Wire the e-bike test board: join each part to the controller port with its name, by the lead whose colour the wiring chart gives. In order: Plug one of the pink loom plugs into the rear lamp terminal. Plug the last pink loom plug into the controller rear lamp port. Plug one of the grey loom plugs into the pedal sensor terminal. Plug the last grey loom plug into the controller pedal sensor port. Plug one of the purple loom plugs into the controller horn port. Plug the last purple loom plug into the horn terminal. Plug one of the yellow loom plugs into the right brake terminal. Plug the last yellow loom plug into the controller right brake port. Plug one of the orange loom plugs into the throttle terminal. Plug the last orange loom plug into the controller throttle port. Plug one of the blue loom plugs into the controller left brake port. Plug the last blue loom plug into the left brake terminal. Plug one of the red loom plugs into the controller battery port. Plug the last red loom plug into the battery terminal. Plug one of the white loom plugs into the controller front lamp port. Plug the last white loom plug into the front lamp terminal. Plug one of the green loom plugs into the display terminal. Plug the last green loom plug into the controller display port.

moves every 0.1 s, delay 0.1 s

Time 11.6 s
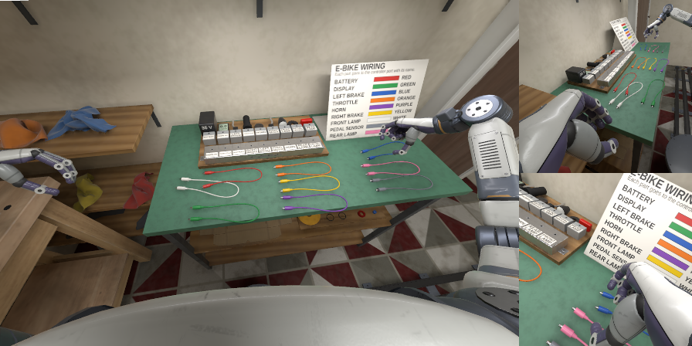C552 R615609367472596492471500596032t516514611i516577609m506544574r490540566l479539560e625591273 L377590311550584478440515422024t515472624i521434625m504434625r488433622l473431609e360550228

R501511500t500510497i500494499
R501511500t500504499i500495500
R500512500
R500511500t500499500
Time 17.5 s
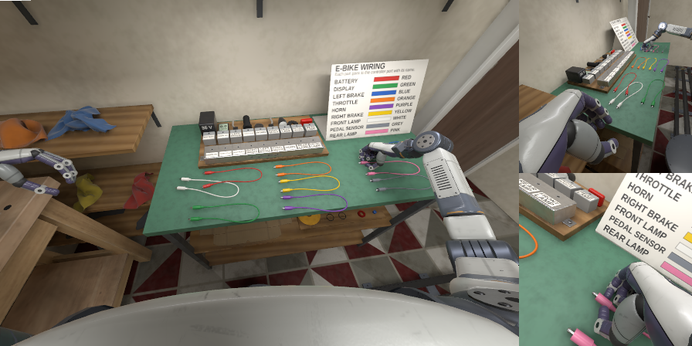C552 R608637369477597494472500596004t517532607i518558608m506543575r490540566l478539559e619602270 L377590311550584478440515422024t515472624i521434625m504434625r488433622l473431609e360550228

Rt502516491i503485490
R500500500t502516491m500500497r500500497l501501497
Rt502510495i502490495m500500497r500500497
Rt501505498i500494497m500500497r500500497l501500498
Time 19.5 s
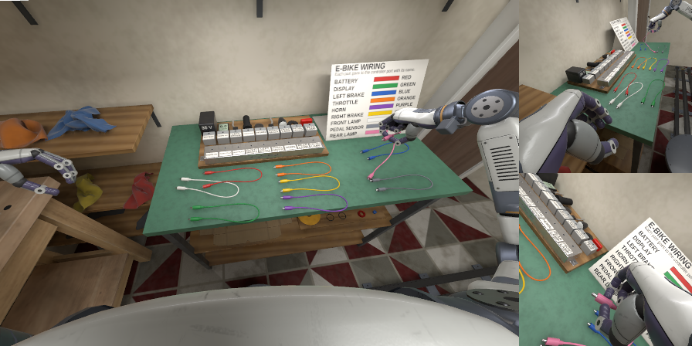C552 R603589359497598518445483582001t517535605i520557607m506545562r490543556l478542551e631588263 L377590311550584478440515421024t515472624i521434625m504434625r488433622l473431609e360550228

R486430474517482487500t502515492i502485491
R487429476517482487500t503515491i501484490
R489430479516483488500i503485490
R492429484514485490500e508466510
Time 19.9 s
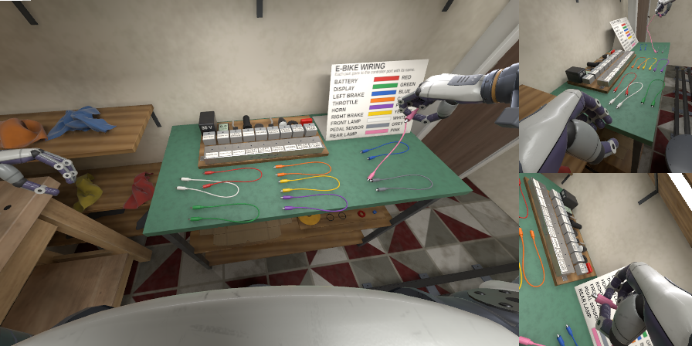C552 R599561350507591541424478562000t517535605i520556607m506545562r490543556l478542551e635578263 L377590311550584478440515421024t515472624i521434625m504434625r488433622l473431609e360550228

R494431488512488491500e507461512
R492436492509491494500e504460516
R487443493507493495500e499468522
R478457493505497497500
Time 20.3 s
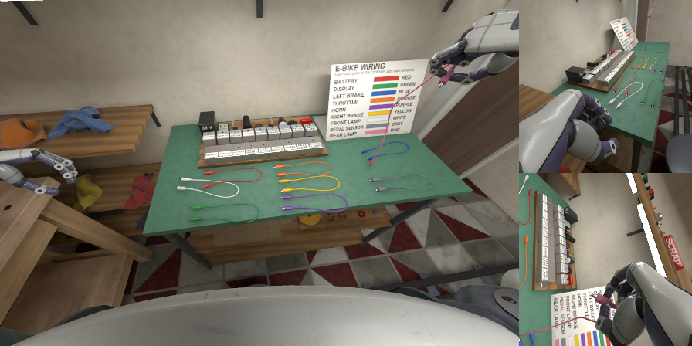C552 R595536347509584553415479548000t517536605i520556607m506545562r490543556l478542551e636564269 L377590311550584478440515422024t515472624i521434625m504434625r488433622l473431609e360550228

R470469492504500497500
R464483492504503498500t503511494i502488493
R462493492503505498500t502506497i501492496m500501499r500501499l500500499
R461499492503507499500t501504498i501494497
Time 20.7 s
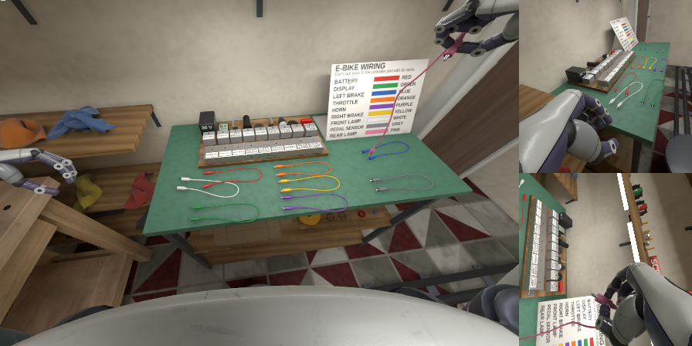C552 R583528344514581557415480549001t518535605i519557607m506545562r490543555l478542550e633559278 L377590311550584478440515422024t515472624i521434625m504434625r488433622l473431609e360550227

R462500492502508499500
R462502492502507498500t501505497m500500501l501500501
R461506494502506498500t501507496i502491495r500499501
R461514501502504498500t501506497i502492496
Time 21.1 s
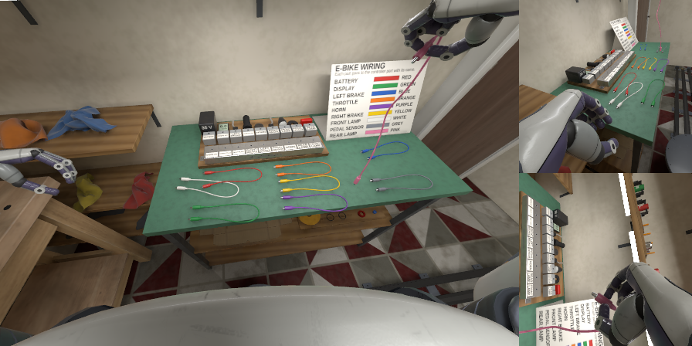C552 R568529341521579558420480557002t518535605i519557607m506546562r490544555l478542550e628556287 L377590311550584478440515422024t515472624i521434625m504434625r488433622l473431609e360550227

R464523512502503498500t501505497i502493496
R470534534503500497500i501493496
R477544553504496496500
R487552563504492494500t500506497i500492496
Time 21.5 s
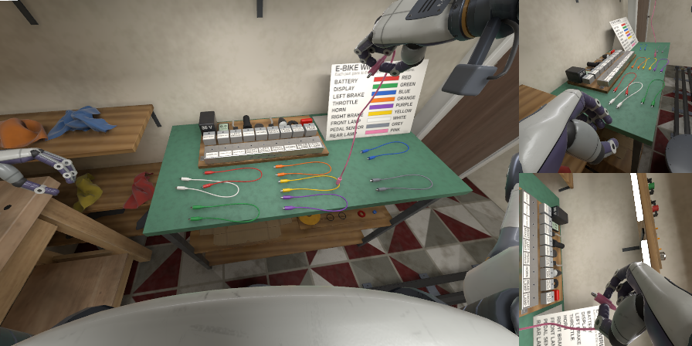C552 R556540352525576560420481556002t519535605i519557607m506546563r490543556l478542551e623562294 L377590311550584478440515422024t515472624i521434625m504434625r488433622l473431609e360550228

R495556564505490493500t500508496i501490495
R501557560507488493500t501510494i502489493
R504558556508485493500t502512493i503487492
R505558552509484492500t502514492i503486491
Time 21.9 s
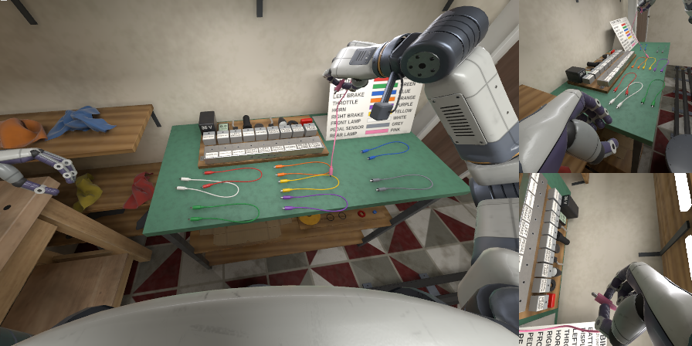C552 R554561375522569569410486542001t518535605i519557607m506546563r490543556l478542551e621574292 L377590311550584478440515422024t515472624i521434625m504434625r488433622l473431609e360550227

R506558551509483492500t502515491i504484490
R506558549509483492500
R506557548509483493500t502518490i504482489
R506557546509485493500
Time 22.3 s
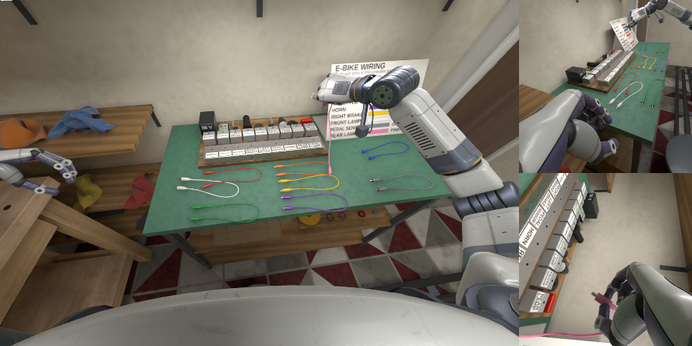C552 R555583394511559580402492520001t519535605i519556607m506546563r490543556l478542551e618582291 L377590311550584478440515422024t515472624i521434625m504434625r488433622l473431609e360550227

R506557546508486494500
R505554543507488495500
R505549540506490496500
R503540531
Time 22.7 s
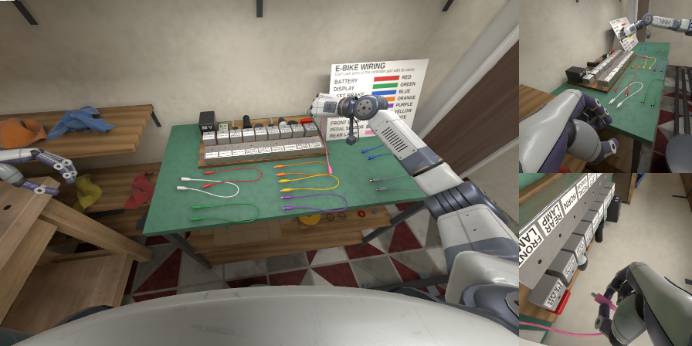C552 R557604411501551586400498503001t518535605i519556607m506546563r490543556l478542551e609589296 L377590311550584478440515422024t515472624i521434625m504434625r488433622l473431609e360550227

R502530524502497499500
R501518514
R501509508t501514493i503485491
Rt500510496i502489494m500500499r500501499l500500499
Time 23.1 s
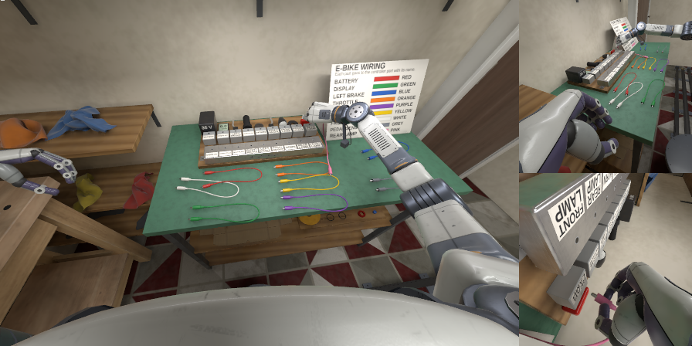C552 R557612418499550587400499500001t518535605i519556608m506546563r490543556l478542551e602592300 L377590311550584478440515422024t515472624i521434625m504434625r488433622l473431609e360550227

Rt501507497i502491495
R500500500t501508496
hold
hold
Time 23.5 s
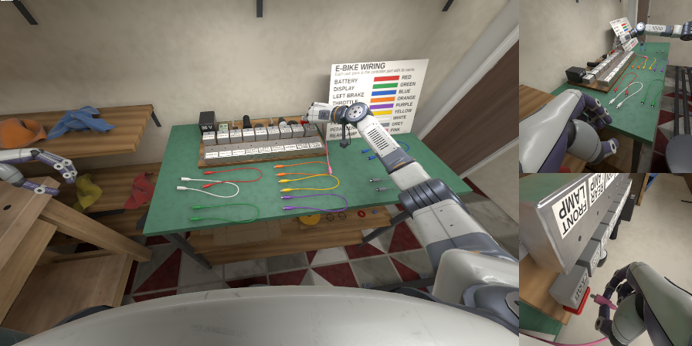C552 R557613418499550587400499500002t517535606i520556608m506546562r490544555l478542550e602592300 L377590311550584478440515422024t515472624i521434625m504434625r488433622l473431609e360550227

hold
R500502502500500502500
R500504504500500505500
R500506505500500507500
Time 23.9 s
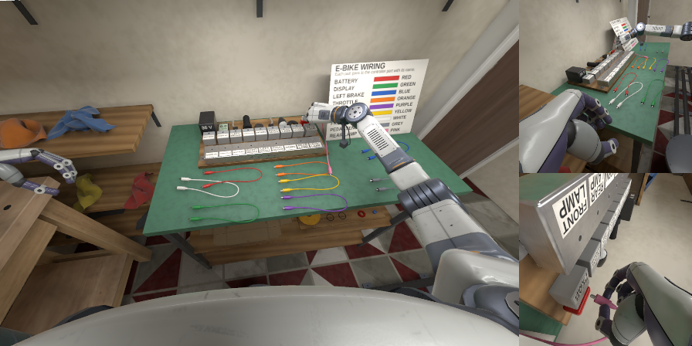C552 R557613419498550587400497500002t517535606i520556608m506546562r490544555l478542550e601593301 L377590311550584478440515422024t515472624i521434625m504434625r488433622l473431609e360550228

R500506504500500507500
R500506502500500505500
R500504500
R500504500
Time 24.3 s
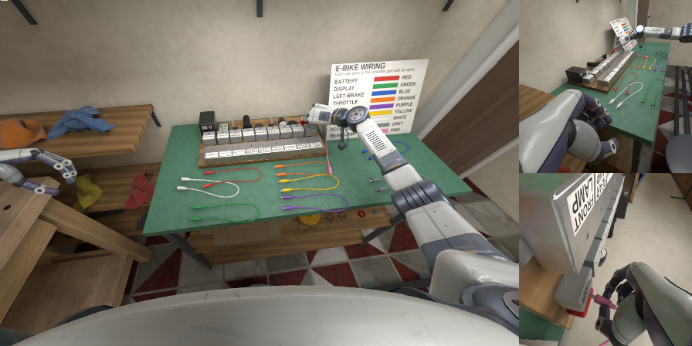C552 R557616420495550587401490500002t517535606i520556608m506546562r490544555l478542550e599595301 L377590311550584478440515421024t515472624i521434625m504434625r488433622l473431609e360550227

R500503500
R500504500
R500504500
hold
